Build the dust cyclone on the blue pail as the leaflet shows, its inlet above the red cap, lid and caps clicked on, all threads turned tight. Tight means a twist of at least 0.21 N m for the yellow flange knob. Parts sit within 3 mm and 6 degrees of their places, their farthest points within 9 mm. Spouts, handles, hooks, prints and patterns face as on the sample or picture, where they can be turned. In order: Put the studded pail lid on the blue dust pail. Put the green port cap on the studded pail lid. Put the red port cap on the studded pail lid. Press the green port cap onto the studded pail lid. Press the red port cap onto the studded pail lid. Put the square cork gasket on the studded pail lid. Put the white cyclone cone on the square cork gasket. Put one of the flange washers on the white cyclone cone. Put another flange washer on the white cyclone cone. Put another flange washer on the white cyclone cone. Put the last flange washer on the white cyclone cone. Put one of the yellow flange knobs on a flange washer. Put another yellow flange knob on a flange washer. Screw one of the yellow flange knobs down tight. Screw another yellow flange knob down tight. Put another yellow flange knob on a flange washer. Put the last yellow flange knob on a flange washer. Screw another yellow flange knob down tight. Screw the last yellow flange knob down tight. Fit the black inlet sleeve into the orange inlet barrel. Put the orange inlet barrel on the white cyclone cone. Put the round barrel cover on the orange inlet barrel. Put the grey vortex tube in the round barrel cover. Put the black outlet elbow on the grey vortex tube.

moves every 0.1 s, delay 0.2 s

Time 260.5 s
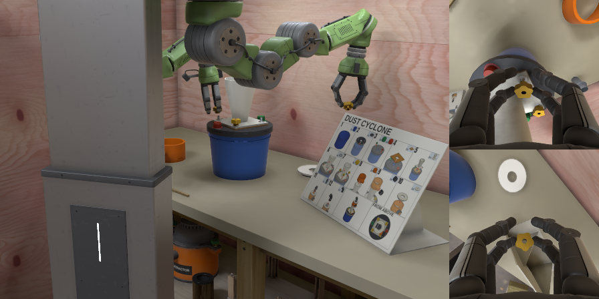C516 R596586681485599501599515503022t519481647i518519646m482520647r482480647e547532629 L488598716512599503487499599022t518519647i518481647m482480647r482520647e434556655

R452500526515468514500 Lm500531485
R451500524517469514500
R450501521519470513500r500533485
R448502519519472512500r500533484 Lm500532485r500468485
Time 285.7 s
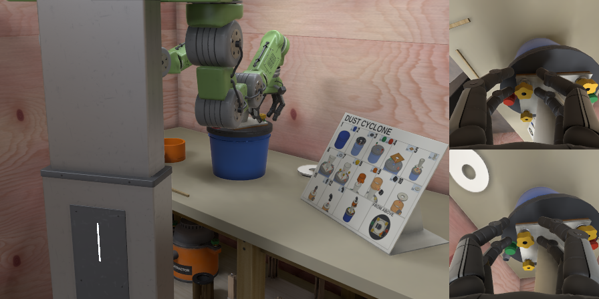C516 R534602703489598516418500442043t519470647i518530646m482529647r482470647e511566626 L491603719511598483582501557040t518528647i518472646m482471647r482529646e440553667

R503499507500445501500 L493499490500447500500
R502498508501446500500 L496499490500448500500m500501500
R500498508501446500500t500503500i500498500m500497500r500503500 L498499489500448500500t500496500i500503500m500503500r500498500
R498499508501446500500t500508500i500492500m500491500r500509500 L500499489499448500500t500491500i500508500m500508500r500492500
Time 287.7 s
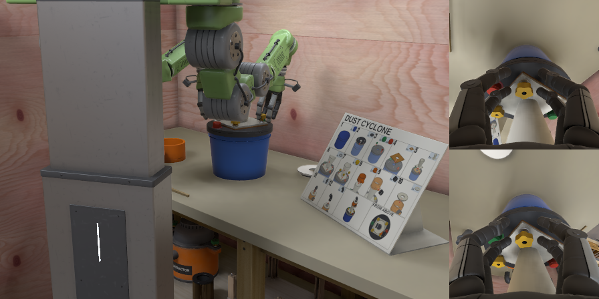C516 R536602706479598502485499401044t519470647i518529647m482531646r482469646e517559636 L489603716520598497517499599042t518529646i518471646m482470647r482530647e433561657

R496498507501454500500t500512500i500488500m500488500r500512500 L500499491500456500500t500489500i500512500m500512500r500488500
R498498500501492499500t500506500i500494500m500489500r500511500 L499500497500492500500t500498501i500501500m500502500r500498500
R500499493501532499500t500505500i500495500m500495500r500505500 L498500504500531500500t500493498i500511496m500512496r500488496
R500500489500551499500t500503499i500497499m500497499r500503499 L498499508499549500500t500486494i500522491m500523490r500476490
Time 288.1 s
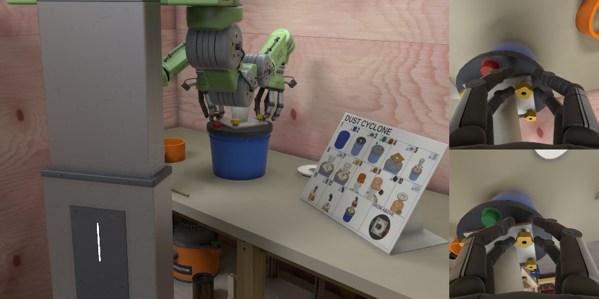C516 R535602709481598492537499407023t519481647i518519647m482522647r482478647e518555644 L489603714519598508467499594025t518521646i518480646m482478647r482523647e431563650

R499500489500554500500t500506498i500492497m500492497r500509497 L499499508500552500500t500476489i500534483m500535482r500465482
R497500490500555500500t500509496i500488495m500486495r500514495 L501498508500553500500t500481490i500527485m500536481r500464481
R495499490500554500500t500507497r500514495 L503498507500553500500t500489495i500516491m500534483r500465483
R493499491500554500500t500500499i500498499m500491497r500509497 L504498506500552499500t500497498i500506497m500526489r500474489
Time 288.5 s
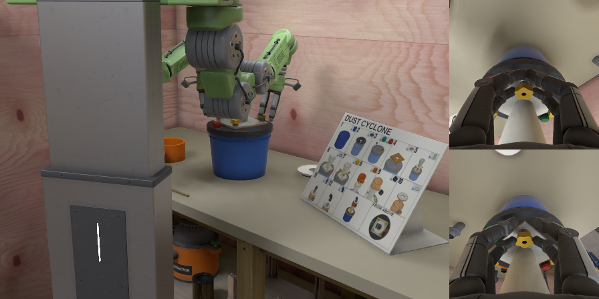C516 R535602706481598506470500405013t519485646i518514645m482522647r482479647e517559635 L489603717519598493532500595000t518508641i518498639m482480645r482521645e433560658

R492499493500550500500t500489502i500511503m500499499r500500499 L505498505501548499500t500509503i500488505m500508497r500491497
R494499495500531500500t500484503i500518504m500504500r500495500 L503498502501530499500t500518505i500476508m500495501r500504501
R497499498500511500500t500487502i500516503m500505500r500494500 L500498499501511499500t500518505i500475507m500493501r500506501
Rm500505500r500494500 Lt500511503i500483504m500493501r500507501
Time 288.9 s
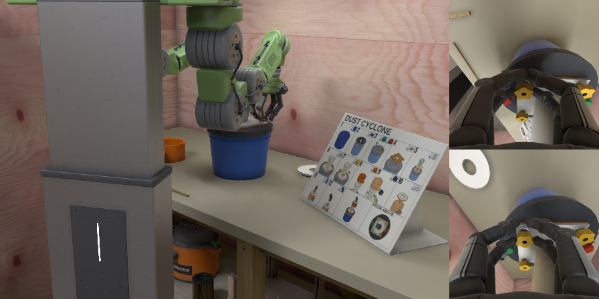C516 R533602703490598518413501451014t519484645i518513644m482522646r482478646e511564624 L491603720510598482587501550003t518513643i518494641m482479646r482521646e440552668

Rm500503500r500497500 Li500493501m500496501r500504501
Rm500501500r500499500 Lm500499500r500501500
hold
Rr500501500 Lt500499500i500501500
R500500498 L499499498
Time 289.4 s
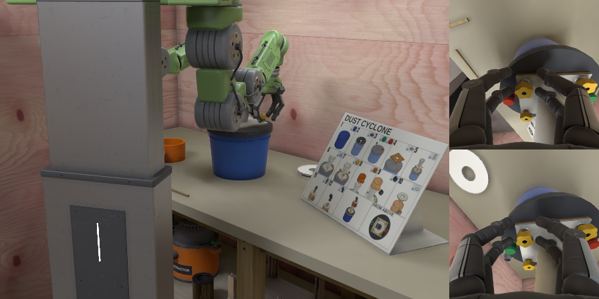C516 R533602703491598518411500454036t519474646i518526646m482527647r482473647e510564623 L491603720510598482589500546038t518527647i518473647m482473647r482527647e440552668

hold
R499499499
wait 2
R501500501500479501500t500497500i500504500m500503500r500497500 L495500496500478500500t500503500i500497500m500497500r500503500
R504500504500457501500 L492500494500455500500
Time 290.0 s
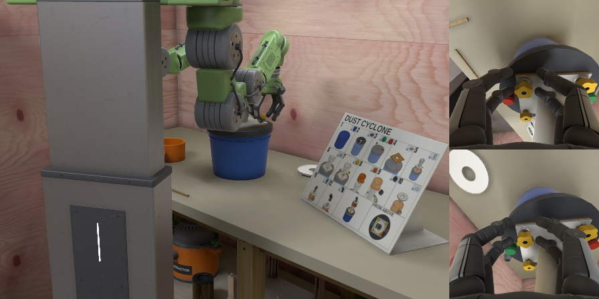C516 R533602703491598518411500454036t519474646i518526646m482527647r482474646e510564623 L491603720510598482589500547037t518526647i518474647m482473647r482527647e440552668

R504499506500448500500m500502500 L492500492499448500500e483519481
R503499507500447500500i500501500 L493499491499448500500e487517480
R502499508501446500500 L495499490499448500500e490514478
R500499508501446500500t500502500i500498500m500497500r500503500 L498499489500448500500t500497500i500503500m500503500r500497500
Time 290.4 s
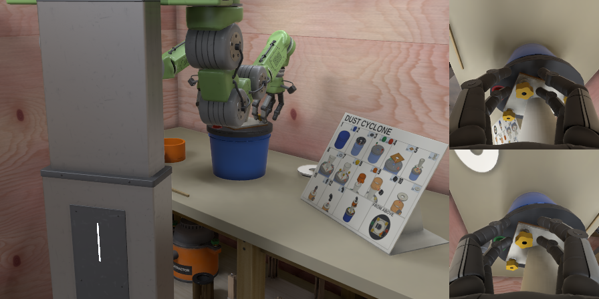C516 R535603705482598511445499416042t519471646i518529646m482529647r482471647e514561630 L490603718518598489554500584042t518529647i518471647m482471647r482529647e435558662

R498499508501446500500t500508500i500492500m500492500r500508500 L500499489499448500500t500491500i500509500m500509500r500491500
R497498507501454500500t500511500i500489500m500488500r500512500 L501499491499455500500t500488500i500512500m500512500r500488500
R498498500501492499500t500502500i500498500m500498500r500502500 L499500498500492500500t500493498i500510497m500510497r500490497
R500499493501532499500t500507498i500489497m500489497r500511497 L497500505500531501500t500486494i500522491m500522491r500478491
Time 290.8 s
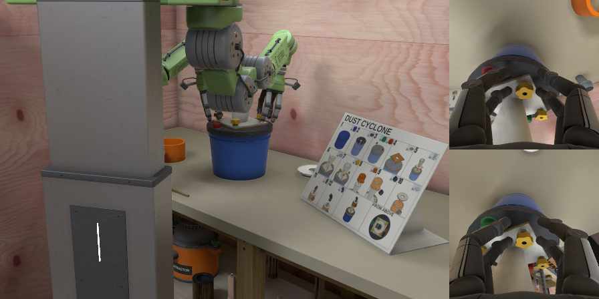C516 R535603708479598494524499403038t519473646i518528646m482527647r482473647e518555642 L489603714520598505478500597036t518526647i518474647m482473647r482527647e431563652

R500500489500551500500t500514494i500478491m500476490r500523490 L498499508499549501500t500480490i500530484m500532484r500467484
R499499489500555500500t500524489i500467483m500465482r500535482 L500499508500553500500i500525488
R497499490500554500500t500519491i500473485m500464481r500536481 L501499507500552499500t500491496i500512494
R495498490500554500500t500510495i500485492m500466482r500534482 L502498507500552499500t500495497i500507497m500527488r500473488
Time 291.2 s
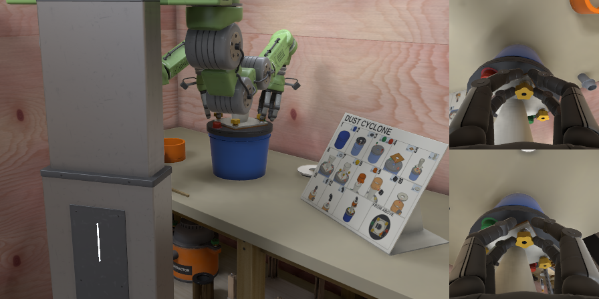C516 R535603706479598502488500401005t519488643i518509642m482520646r482479646e516558634 L489603716520598497512501599000t518508641i518497639m482480645r482520645e433560658

R493498491499554500500t500503499i500495498m500474489r500526489 L504498506500553500500t500501500i500499501m500519493r500480493
R493498493499546500500t500493503i500509505m500489497r500511497 L504498504501545500500t500508503i500489505m500508498r500491498
R498498498500509500500t500480506i500525508m500506501r500494501 L500498499501508499500t500519505i500475507m500493501r500506501
R503499502500469501500t500478505i500527507m500510501r500490501 L495499494501469499500t500520504i500474506m500490501r500509501
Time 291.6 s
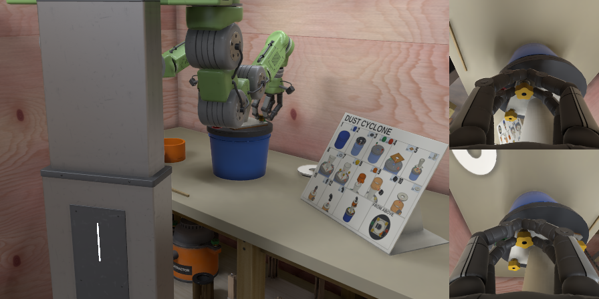C516 R534603703488598516420500440000t519492641i518503639m482520646r482480646e510562624 L490603719512598483578501563000t518510642i518497640m482480646r482521646e439552667

R505499506500449501500t500484502i500520504m500511500r500489500 L493499492500451500500t500514502m500490500r500510500
R504499508500445500500t500494500m500507500r500493500 L493500491500448500500i500492501r500506500
R502499508500446500500i500503500m500502500r500498500 L495500490500448500500t500501500m500498500r500502500
R500499508501446500500t500502500i500497500m500497500r500503500 L498500490500448500500t500498500i500503500m500503500r500497500
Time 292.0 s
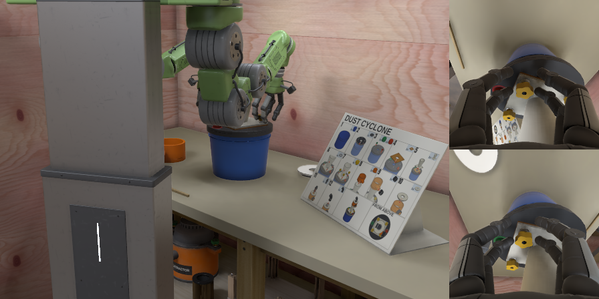C516 R535603704482598511445499417041t519471647i518527647m482528647r482472647e514560629 L490603718517598489553500585040t518529646i518473646m482472647r482528647e435556662

R498499508501446500500t500508500i500490500m500491500r500509500 L500499490500448500500t500492500i500509500m500510500r500491500
R496498506501454500500t500512500i500488500m500488500r500512500 L501499491499456500500t500489500i500512500m500512500r500488500
R498498500501492499500t500508500i500493500m500492500r500508500 L499499497499492500500t500492500i500507500m500508500r500493500
R500499493501532499500t500507498i500489497m500489497r500511497 L497499505500531500500t500494498i500510497m500510497r500490497
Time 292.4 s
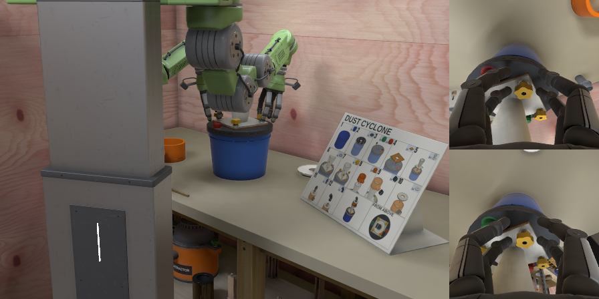C516 R535603709479598492532499405034t519474646i518525647m482526647r482474647e518553643 L489603714520598507469499595034t518526646i518475647m482475647r482525646e431562650

R500500489500551500500t500513495i500479491m500477491r500522491 L498500508500549500500t500488495i500520491m500521491r500478491
R499500489500555500500t500520491i500470484m500467484r500532484 L500499508500552500500t500480490i500530484m500533483r500467483
R496499490500554500500t500515493i500478488m500469485r500531485 L501499508500552500500t500483492i500524487
R494499490500554500500t500507496i500489494m500471486r500529486 L502498507500552500500t500491496i500513493m500531485r500469485
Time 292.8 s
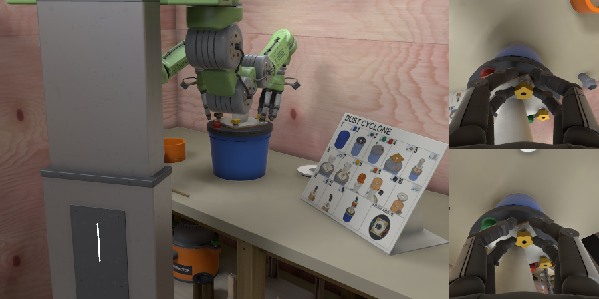C516 R535603706479598502488500401003t519488643i518507642m482521646r482480646e516557634 L489603716520598497512500599005t518513643i518492642m482480646r482521646e433559657

R493499491499554500500t500501499i500498499m500478491r500521491 L504498506500553499500t500498499i500503499m500523490r500477491
R493498493499546500500t500493502i500510504m500491497r500509497 L504498504500546499500t500507503i500490505m500509497r500490497
R497499498500508500500t500482504i500525507m500506500r500494500 L499498499501508499500t500519505i500474508m500493501r500507501
R503499503500469501500t500480505i500527507m500510501r500490501 L494498495501469500500t500520505i500473507m500490501r500509501
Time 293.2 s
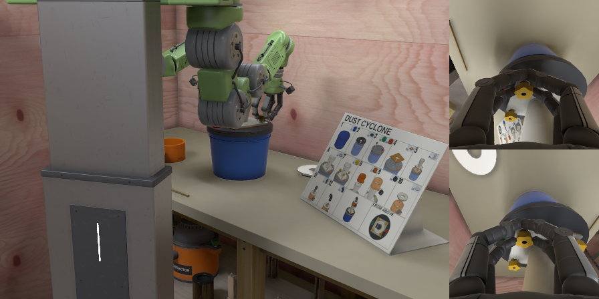C516 R534603703488598516420500440000t519490642i518503639m482520646r482480646e510561623 L491603719512598483578501563000t518510642i518498639m482480646r482520646e439551667

R505498506500450501500m500511501r500490501 L493498492501451500500m500489501r500510501
R504499507500446500500t500494501m500507501 L494500491500448500500m500494500
R502499508500446500500i500503500m500502500r500498500 L496500490500448500500t500501500m500498500r500502500
R500499508501446500500t500504500i500497500m500496500r500504500 L497500490500448500500t500496500i500503500m500504500r500496500
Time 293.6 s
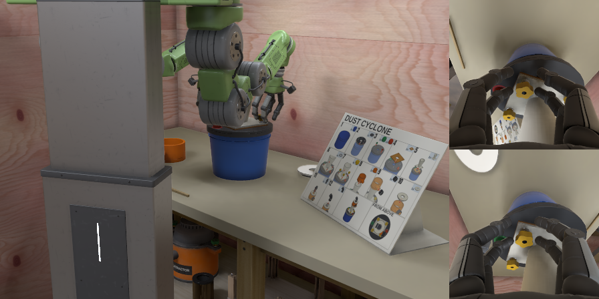C516 R535602705481598509453499412042t519470647i518528646m482530647r482471647e516557632 L489603717518598491545500589042t518530647i518472647m482470647r482529647e434557659

R498499508501446500500t500510500i500491500m500490500r500510500 L500500490500448500500t500490500i500510500m500509500r500490500
R497499507501453499500t500512500i500488500m500487500r500513500 L501499490499455500500t500488500i500512500m500512500r500488500
R498498500501491499500t500504499i500495499m500494499r500506499 L499499497499492500500t500496499i500505499m500505499r500495499
R500499493501532499500t500511496i500484494m500483494r500517494 L497500505500531500500t500488495i500517494m500518494r500482494
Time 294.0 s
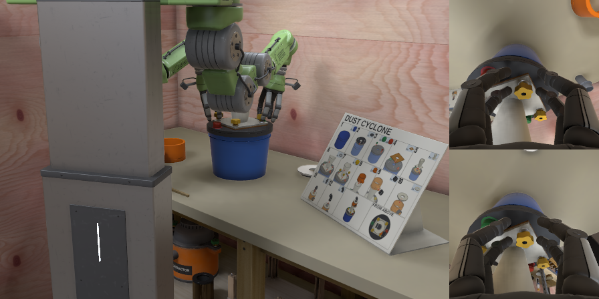C516 R535603709479598492532499405033t519476647i518525647m482525647r482475647e518552643 L489603714520598507469500595032t518524647i518476647m482475647r482525647e431560649

R500500490500551500500t500517492i500474488m500471487r500527487 L498500508500549500500t500481492i500526488m500528488r500471487
R499499489500555500500t500521491i500471486m500467484r500532484 L500499508500552500500t500479490i500529485m500533484r500467484
R496499490500554500500t500513494i500482491 L501498508500552500500t500488494i500518491m500531485r500468485
R494498490500554500500t500507497i500491496m500470486r500529486 L502498507500553499500t500494497i500510495m500528487r500471487
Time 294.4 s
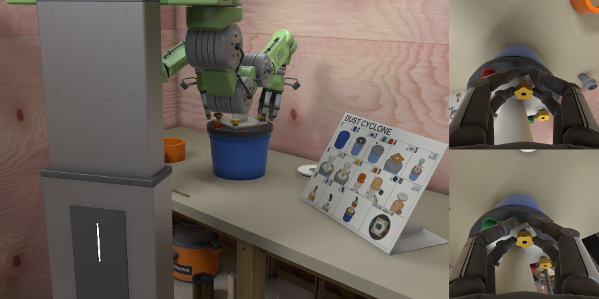C516 R535603707479598500498500400005t519488643i518509642m482521646r482480646e517555637 L489603716520598499502500600003t518511643i518492642m482480646r482521646e432559654

R493498491500554500500t500500499i500499500m500478491r500521491 L504498506500552499500t500500499i500502500m500521492r500479492
R492498493500550500500t500489503i500513505m500494498r500506498 L505498505501548499500t500512503i500487505m500506498r500494498
R494498495500531501500t500481505i500523507m500505501r500495501 L503498502501530499500t500519505i500477507m500495501r500505501
R497498498499511501500t500483504i500523506m500506500r500494500 L500498499501511500500t500517505i500478506m500494501r500507501
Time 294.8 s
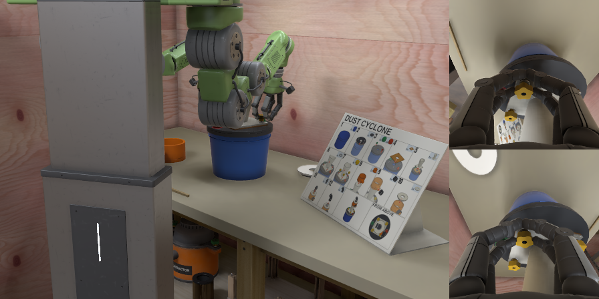C516 R534603703488598517420501441000t519491642i518504640m482521646r482480646e510560622 L491603719512598483578501562000t518509642i518496640m482480646r482520646e439550667

Ri500514503m500507500r500494500e503517508 Lt500510502m500494500r500507500e502508502
Rm500504500r500496500e503518507 Lm500496500r500504500
Rm500501500r500499500e502519506 Lm500499500r500501500
Rt500501500e502518505
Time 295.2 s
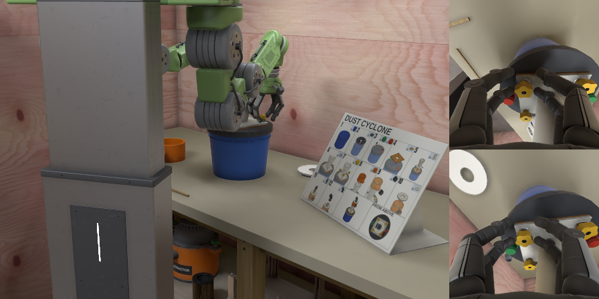C516 R533602703491598518410500457036t519474646i518525646m482526646r482475646e509559622 L491603720509598482588501547035t518526647i518475647m482474647r482526647e441551668

Re502518505 Lt500499500r500499500
Re502515504
hold
hold
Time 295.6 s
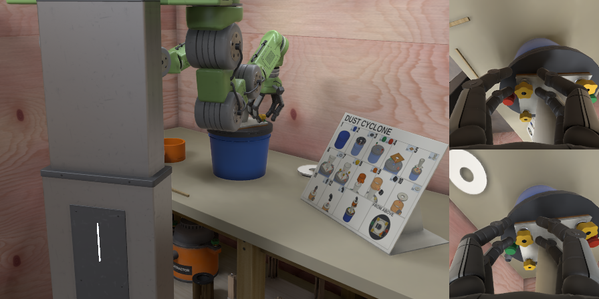C516 R533602703490598518410499456037t519473646i518527646m482527646r482473646e509560622 L491603720509598482588501547038t518527646i518473647m482473647r482527647e441552668

R503500500501477499500t500497500i500503500m500503500r500497500 L495499496500477499500t500503500i500497500m500497500r500503500
R507501502501453499500 L492500493500455499500
R506500505501446500500 L492501491500449499500
R503499507500448500500 L494499491500450500500r500501500
R502499508500449499500 L496499491499451500500
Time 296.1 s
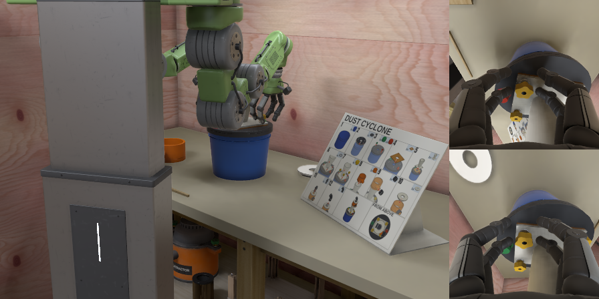C516 R534603703485598514430500428041t519472646i518528646m482529646r482471646e512560626 L490603718516598486568500574041t518528646i518471647m482472647r482529647e437556664

R500499508501448499500t500502500i500497500m500498500r500502500 L497499490499451500500t500498500i500503500m500503500r500497500
R498499508501448500500t500508500i500492500m500492500r500508500 L499500490499451500500t500492500i500509500m500509500r500491500
R497498506501456500500t500511500i500488500m500488500r500511500 L501500491499458500500t500489500i500512500m500512500r500488500
R499498500501492499500t500505500i500496500m500495500r500505500 L499499498499492500500t500498500i500504499m500504499r500496499
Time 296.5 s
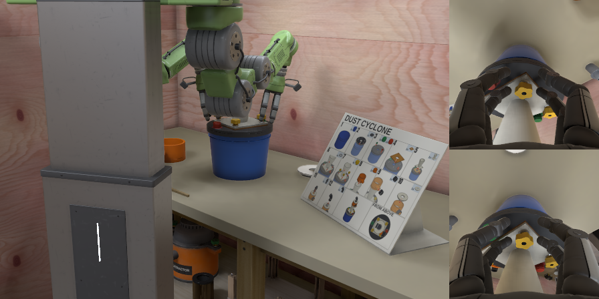C516 R536603707479598499502500400042t519471646i518529646m482530646r482471646e517555637 L489603715521598501499499600042t518529646i518471647m482471647r482529647e431562654

R500499493500531499500t500506498i500489497m500490497r500510497 L498499504500529500500t500491497i500516495m500516495r500485495
R500500489500549500500t500513495i500479491m500478491r500522491 L498499507500546500500t500483492i500526487m500527487r500472487
R499500489500552500500t500522490i500468483m500467483r500534483 L500499508500550500500t500476489i500533482m500536481r500464481
R497499490500551500500t500519491i500473485m500466482r500536482 L501499507500550500500t500484492i500522487
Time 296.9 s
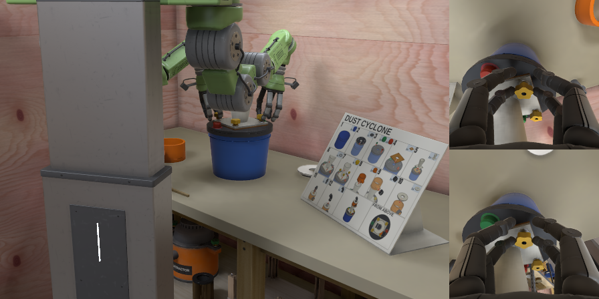C516 R535603707480598499506500400020t519482645i518517645m482521646r482478646e517555636 L489603715521598501495500600017t518518645i518485644m482480646r482522646e432561655

R496499491500551500500t500510494i500485491m500468483r500534483 L502498506501549499500t500491496i500512494m500533483r500467484
R494499491500552501500t500503498i500495498m500476490r500526489 L504498506501549499500t500498499i500503499m500524489r500475489
R494498493500545501500t500493503i500509505m500490498r500511497 L504498504501542500500t500507503i500490505m500510497r500489497
R498498498500508500500t500480505i500526508m500507501r500494501 L499498500501508500500t500520505i500474508m500493501r500506501
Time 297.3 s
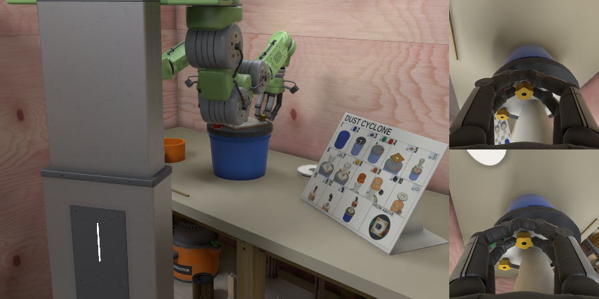C516 R535603704484598512442501418000t519492641i518502638m482520645r482480645e513559627 L490603718517598488556501583000t518509641i518498638m482481646r482521645e435556662

R503499502500469500500t500479505i500528507m500510501r500490501 L494498495501471499500t500521505i500473507m500489501r500509501
R504499505500451500500i500521504m500511501r500489501 L493499492500454499500t500515503m500489501r500510501
R503499507500448500500i500509501m500507500r500493500 L494500491499451500500t500505501m500493500r500506500
R502499508500448499500t500499500m500502500r500498500 L496500491499450500500t500501500m500498500r500502500
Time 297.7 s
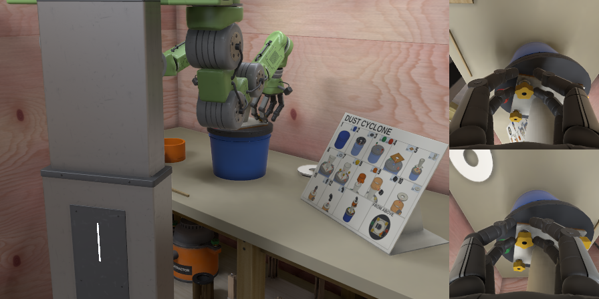C516 R535603704484598513438500422037t519472646i518525646m482526647r482474646e514558628 L490603718517598488561499580037t518528646i518475646m482474647r482526647e435557662

R501499508500449499500t500503500i500497500m500496500r500504500 L498500491500451500500t500497500i500503500m500504500r500496500
R499499508500449500500t500509500i500491500m500490500r500510500 L499500490500451500500t500491500i500509500m500510500r500490500
R497498507501456500500t500512500i500488500m500488500r500512500 L500499491499458500500t500488500i500512500m500512500r500488500
R498498500501492499500t500503499i500496499m500495499r500504499 L499499497499492500500t500496499i500505499m500505499r500495499
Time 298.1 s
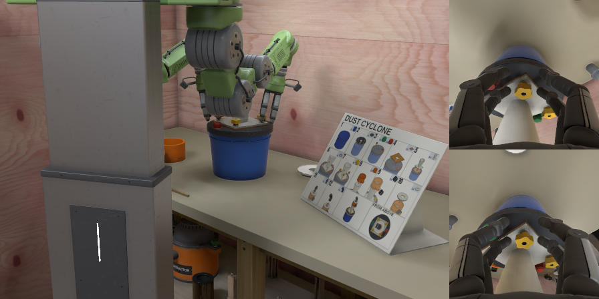C516 R536603707479598497512500401041t519471647i518529647m482529647r482471647e518553640 L489603715521598503490499600041t518529647i518471647m482471647r482529647e431561651

R500499493501531499500t500512496i500483494m500483494r500517494 L498499504500529500500t500489496i500517494m500517494r500483494
R500500489501549500500t500519492i500473488m500471487r500529487 L498500508500547500500t500482492i500527488m500529487r500472487
R498500489500552500500t500525489i500467483m500463481r500536481 L500499508500550500500t500477490i500532484m500536482r500465482
R497499490500552501500t500516492i500478488m500465482r500536482 L501498507500549500500t500485493i500521489m500535482
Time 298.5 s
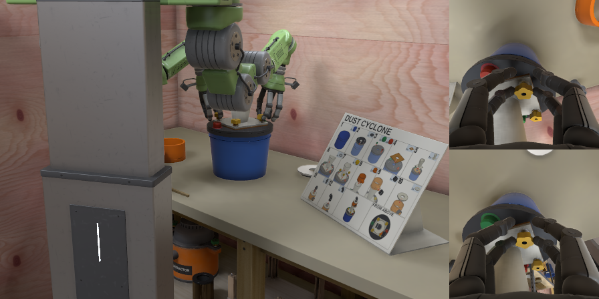C516 R536603707480598499506501400015t519483645i518514644m482521646r482479646e517555636 L489603715521598501495500600015t518516645i518486644m482479646r482521646e431560655

R495499491500551501500t500508495i500488493m500468484r500533484 L502498507501549500500t500492496i500511494m500532484r500468485
R493499492500551500500t500502498i500496498m500476489r500524489 L504498506501549499500t500498499i500503499m500524490r500476490
R493499493500544500500t500493502i500509504m500489497r500511497 L504498504501542499500t500507502i500490504m500511497r500489497
R498499498500508500500t500480505i500525508m500506501r500494501 L499498499501508499500t500519504i500475507m500494500r500505500
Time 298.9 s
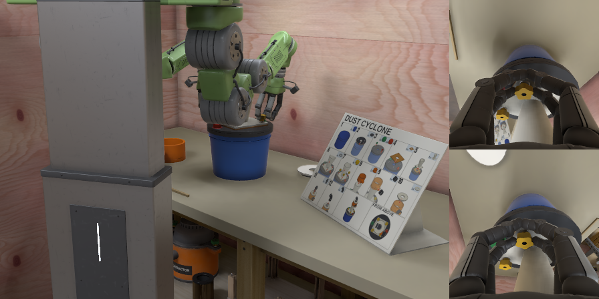C516 R535603704485598514435501424000t519492641i518503639m482520646r482480646e512559624 L490603718516598486564501577000t518508642i518498639m482480646r482520646e437553665

R503499503499470500500t500479505i500527507m500510501r500490501 L494499495501471500500t500521505i500473507m500490501r500509501
R504499506499452500500m500511501r500489501 L493499492500454500500t500515503i500480504m500489500r500510500
R504499507500448500500m500507500r500493500 L494500491500451500500m500493500
R503499507500448500500m500502500r500498500 L496500491500451500500i500497500m500498500r500502500
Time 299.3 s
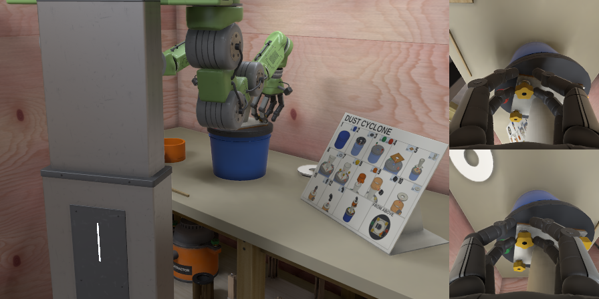C516 R535603704484598513438500422036t519473646i518525646m482526647r482474647e514557628 L490603718517598488560500580036t518527646i518475646m482474647r482526646e435556661

R500499507500449500500t500503500i500497500m500496500r500504500 L498500490499451500500t500497500i500503500m500503500r500497500
R498498508501449499500t500509500i500491500m500490500r500510500 L500499490499451500500t500491500i500509500m500509500r500490500
R497498507501456499500t499512500i500488500m500488500r500512500 L500499491499458500500t500488500i500512500m500512500r500488500
R498499500500492500500t499503499i500496499m500495499r500505499 L499500498500492500500t500497500i500502500m500502500r500498500
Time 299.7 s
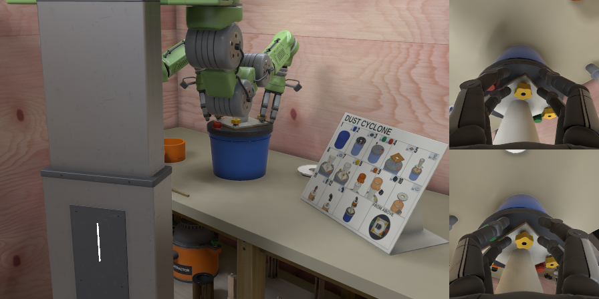C516 R536603707479598499502500400044t519470647i518530647m482530647r482470647e517553637 L489603715521598500500500600044t518530647i518470647m482470647r482530646e431559654

R500499493500530500500t500511496i500483494m500483494r500517494 L498500504500529500500t500492498i500512497m500511497r500489497
R500500490501549500500t500518492i500473488m500471487r500528487 L498499508500546500500t500485494i500522491m500523491r500478491
R499499489501552500500t500524489i500467483m500464481r500537481 L499499508500549500500t500477489i500533483m500535483r500466484
R497499490500552500500i500478488 L501499507500550500500t500482490i500526485m500535482r500466483
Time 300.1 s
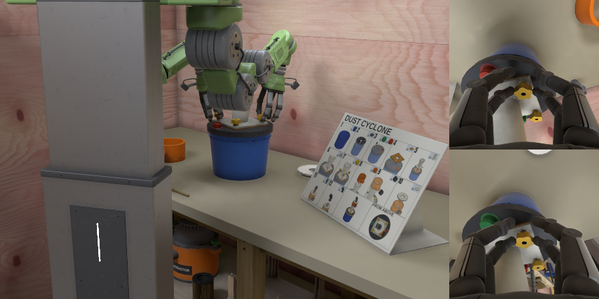C516 R536603707479598499507500400016t518483644i518515644m482521646r482479646e517554636 L489603715521598501495500600020t518518646i518482646m482478646r482521646e431559654

R495499491500551500500t500509495i500488493m500467483r500534483 L502499507501549499500t500491495i500514492m500533484r500469485
R494498492500551500500t500502499i500496498m500475489r500525489 L503498506501549499500t500498499i500504498m500524490r500477490
R493498493500548501500t500490503i500513505m500492497r500508497 L503498505501546500500t500511503i500488504m500508497r500493497
R495498495500530501500t500481505i500524507m500505500r500495500 L502498502500529500500t500519505i500476507m500495500r500504500
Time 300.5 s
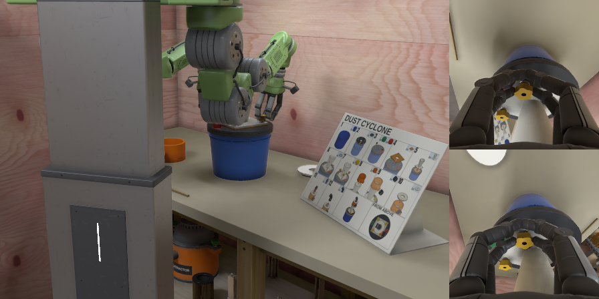C516 R535603704484598513442501418000t518492641i518502639m482520646r482480646e513557627 L490604718517598488556500583000t518508641i518497639m482479646r482520646e435555662

R498498498500511500500t500482505i500524507m500506501r500493501 Lt500518505i500476507m500494501r500506501
R499499499t500489503m500506501r500493501 L498498499501501499500i500484504m500493501r500505501
Rt500497501m500504501r500496501 Lm500496501
Ri500502500m500501500r500499500e503514507 Lm500499500r500501500e502508503
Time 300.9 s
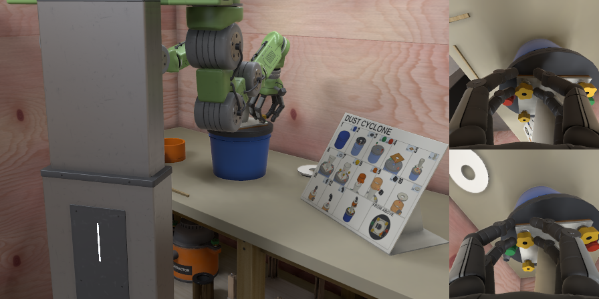C516 R534603703491598519412501453034t518474646i518524646m482525646r482475646e509558621 L491603719511598481586500551034t518526646i518476646m482475646r482525646e440550667

L499500499500500500500t500499500i500500501
Rm500499500 Li500501500
Rt500501500i500499500 L499499498
hold
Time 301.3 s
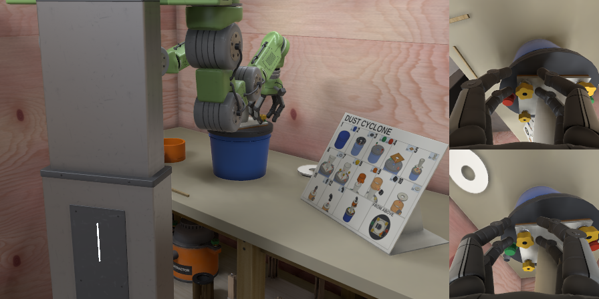C516 R533603703491598519412501453039t518472647i518527646m482527647r482473647e510562622 L491603719511598482586500551039t518528647i518472647m482473647r482527647e440551668

hold
hold
hold
R501499501499478500500t500497500i500503500m500503500r500497500 L497500496500480500500t500503500i500497500m500497500r500503500e494512494
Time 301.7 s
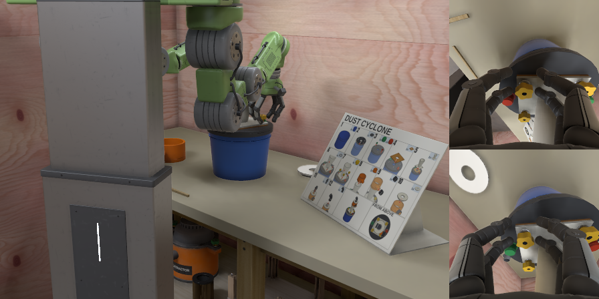C516 R534603702491598519412501453037t518473647i518527646m482527647r482473647e510562622 L491603719511598482586500551037t518527647i518473646m482473647r482527647e440551667

R504499504499456500500 L495500493500459501500
R505498506499448500500 L493500491500451501500r500502500
R504498507500448500500 L494499491500451500500m500499500
R501499507501449500500 L496499491500451500500
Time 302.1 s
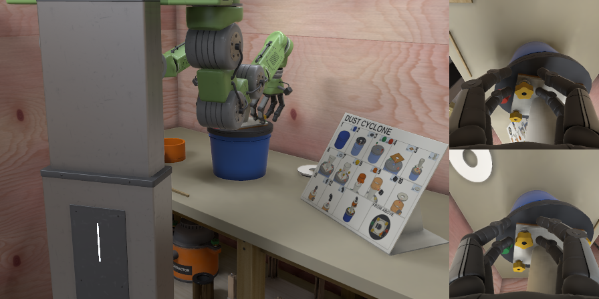C516 R535603704484598512439500421042t518471647i518529646m482529647r482471647e514559629 L490603718516598488560500580042t518529647i518471647m482471647r482529647e435557662

R500499507501449500500t500503500i500497500m500497500r500503500 L498499490500451500500t500496500i500503500m500503500r500497500
R498499508500449500500t500509500i500492500m500491500r500509500 L499500490499452500500t500491500i500508500m500509500r500492500
R497499507500456500500t500512500i500488500m500488500r500512500 L500500492499458499500t500488500i500512500m500512500r500488500
R498499500501491500500t500504499i500494499m500493499r500506499 L499499498500492500500t500496499i500506499m500506499r500494499
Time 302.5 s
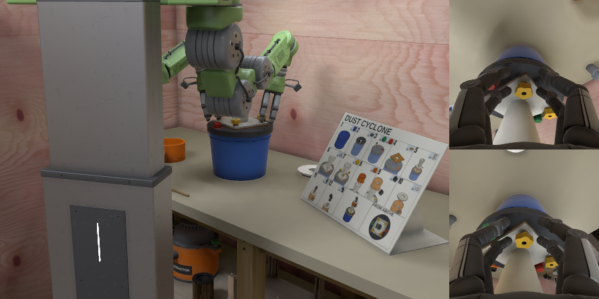C516 R536603707479598497512499401040t518472647i518528646m482528647r482472647e518554640 L489603714520598503491499600040t518528647i518472647m482472647r482528647e431562652

R500499493501531499500t500512496i500482494m500481494r500518494 L498499504500529500500t500488496i500518494m500518494r500482494
R500499489500549499500t500519491i500473487m500470486r500529486 L498499507500546500500t500482492i500527488m500528487r500471487
R499499489500552500500t500521491i500472486m500467484r500533484 L500499507500550500500t500480491i500527487m500532485r500468485
R497499490500552500500t500511495i500484492m500470485r500531485 L501499507500550500500t500489494i500515492m500529486r500470486
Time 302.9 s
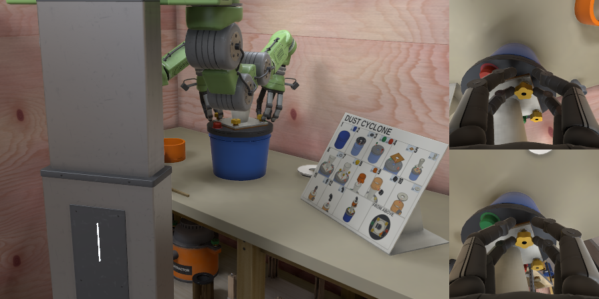C516 R536603707479598498507499400012t518485645i518513644m482520647r482479646e517555636 L489604715521598501495500600012t518515645i518487644m482479646r482521646e432561655

R495498490500552500500t500505497i500492496m500473487r500528487 L502498506500549500500t500495497i500507496m500526488r500473488
R493498491500552500500t500499500i500500501m500480492r500521492 L504498506500549500500t500501500i500499500m500519492r500480492
R493498493500545500500t500492503i500510505m500492497r500510497 L504498504501543499500t500508503i500489505m500508498r500491498
R498498498500508500500t500481505i500524507m500506500r500495500 L500498499501508499500t500519505i500477507m500494501r500505501
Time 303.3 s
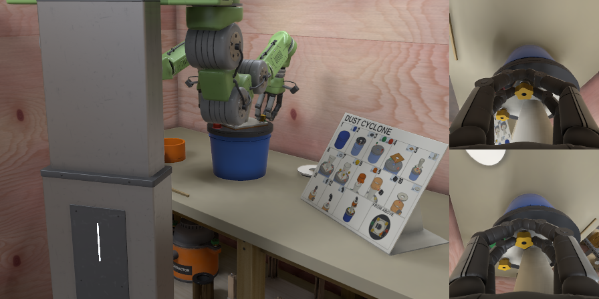C516 R535603704483598512443500418000t518492642i518503639m482519646r482479646e513559627 L490604718517598488556501583000t518508642i518497640m482480646r482521646e436556662

R503498503499469500500t500480504i500526506m500510500r500491500 L495499494501471500500t500520504i500475506m500490500r500509500
R504499506499451500500i500518503m500511500r500490500 L493499492500454500500m500490500r500510500
R503499507500448501500m500507500r500493500 L493500492500451500500m500493500r500507500
R502499508500448501500m500502500r500498500 L495500491500450500500i500497500m500498500r500502500
